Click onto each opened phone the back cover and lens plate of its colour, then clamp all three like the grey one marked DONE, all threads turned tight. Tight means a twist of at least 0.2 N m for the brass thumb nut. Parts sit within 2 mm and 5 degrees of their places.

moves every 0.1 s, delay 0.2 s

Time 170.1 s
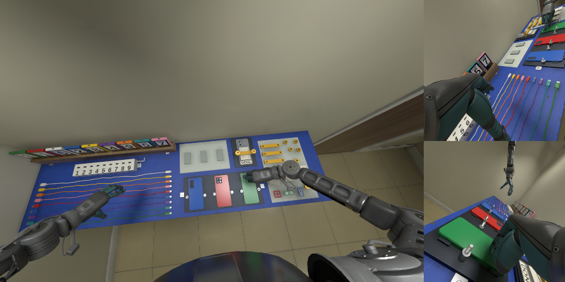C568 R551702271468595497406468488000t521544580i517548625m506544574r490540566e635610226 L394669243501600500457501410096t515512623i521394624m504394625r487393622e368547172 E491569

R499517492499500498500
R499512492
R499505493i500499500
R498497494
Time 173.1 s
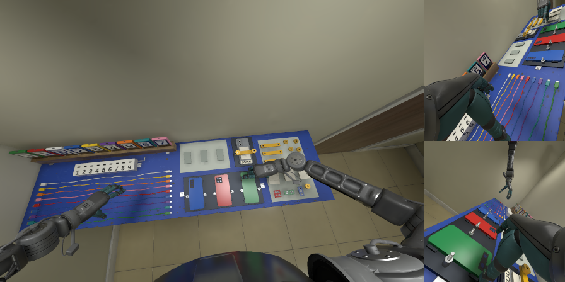C568 R552689275471596496406471481060t515497625i515600625m506544574r490540566e639602230 L393669243501600500457500410096t515512623i521394624m504394625r487393622e368547172 E491569

R520500491505482497500t501511485i500490487
R521501491505482497500t501511488i501489484
R522501491504482497500t501511493i501490488
R522500491504482497500i501490494
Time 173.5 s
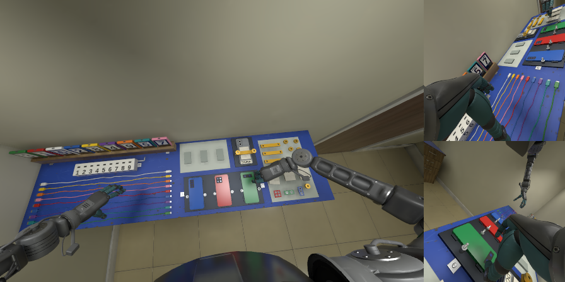C568 R560687272476597497413477457037t516513613i515585619m506544574r490540566e640597231 L393669243501600500457500410096t515512623i521394624m504394625r487393622e368547172 E491569

R521500492504482497500t500505498i499499501
R521500492504482496500t501512496i501492497m500500497r500500498
R521500492503482496500t500499500i500497500m501500500r500500501
R521500491503482497500i501497499r500500501
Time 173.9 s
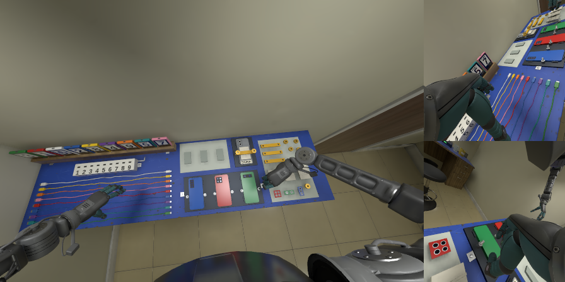C568 R570687268480598498426484434021t517523606i516573608m506544574r490540566e641593232 L393669243501600500457500410096t515512623i521394624m504394625r487393622e368547172 E491569

R521500491503482497500t500502500i501492498m500500499r500500499
R521500491503482496500t500498500i500501500m500500501r499500500
R521499492503482496500t500499500r500500501
R520500491502482497500r500500501
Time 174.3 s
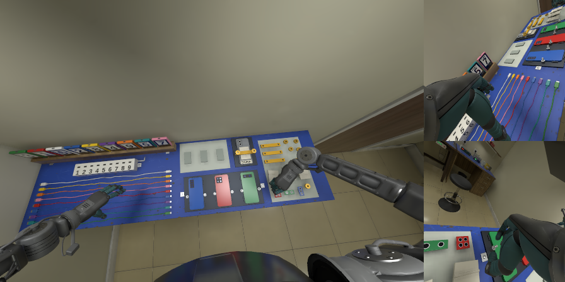C568 R579687265486599498446491417017t517524606i517569607m507544574r490540566e642590233 L393669243501600500457500410096t515512623i521394624m504394625r487393622e368547172 E491569

R521500491502482497500
R521500491502482496500
R521500492502481496500
R521501492501482496500
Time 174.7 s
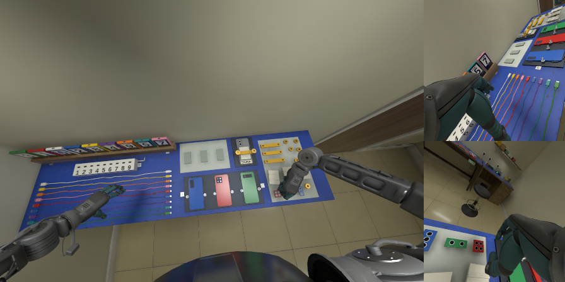C568 R588687261491600499469496405019t517524606i517571607m507544575r490540566e643587233 L393669243501600500457500410096t515512623i521394624m504394625r487393622e368547172 E491569

R520502491501483496500
R519506491501483497500
R516519493501486497500
R512530495500489498500
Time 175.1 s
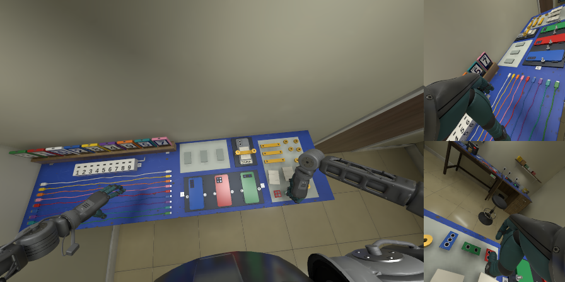C568 R597687258497600500495499400019t517524606i517571607m507544575r490540566e643584233 L393669243501600500457500410096t515512623i521394624m504394625r487393622e368547172 E491569

R506530497500493499500
R503521499500497499500
R502510499
hold
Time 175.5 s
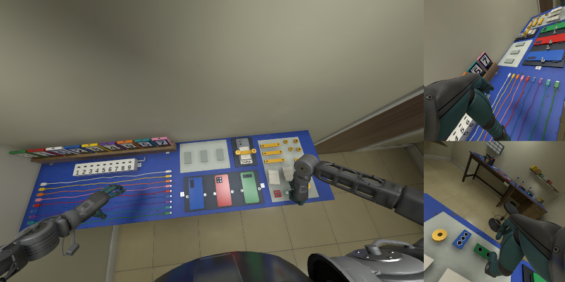C568 R603697256499600500512500401019t517524606i517571607m507544575r490540566e642592232 L393669243500600500457500410096t515512623i521394624m504394625r487393622e368547172 E491569

hold
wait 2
R500501501
R501505501
R501511501
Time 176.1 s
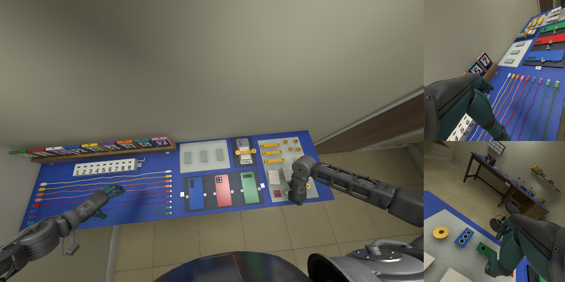C568 R603700255500600500512500401019t517524606i517571607m507544575r490540566e641594232 L393669243500600500457500410096t515512623i521394624m504394625r487393622e368547172 E491569

R501515501
R500516501
R500513500
R500510500
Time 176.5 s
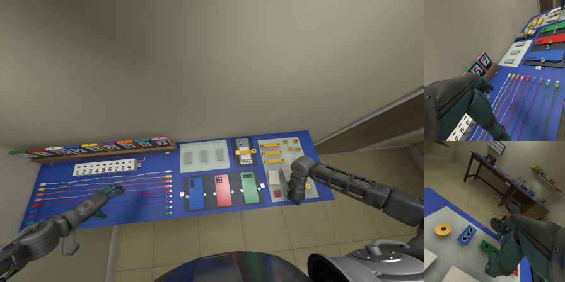C568 R603704256500600500512500401019t517524606i517571607m507544575r490540566e640597231 L393669243500600500457500410096t515512623i521394624m504394625r487393622e368547172 E491569

R500505500
R499502500501500500500
R500500500
Rt500505500i500495500
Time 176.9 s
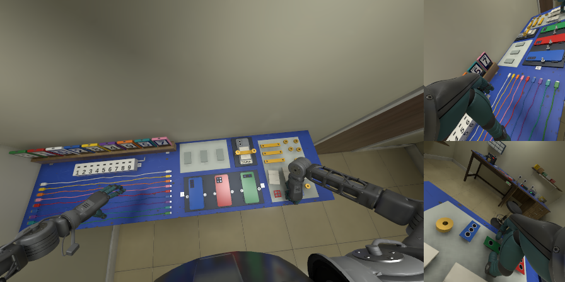C568 R603708256500600500512500401019t517524606i517571607m507544575r490540566e639601231 L393669243500600500457500410096t515512623i521394624m504394625r487393622e368547172 E491569

hold
hold
Ri501495500
Rt501501500i501495500
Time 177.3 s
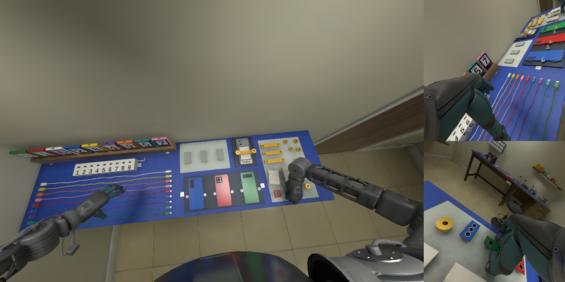C568 R604708256500600501512501401014t517527606i517567608m507544575r490540566e639601231 L393669243500600500457500410096t515512623i521394624m504394625r487393622e368547172 E491569

Rt501501500
Ri499500500
Rt500501499i500499499m500500499r500500499
Rt500502499i501497499m500500497r500500497
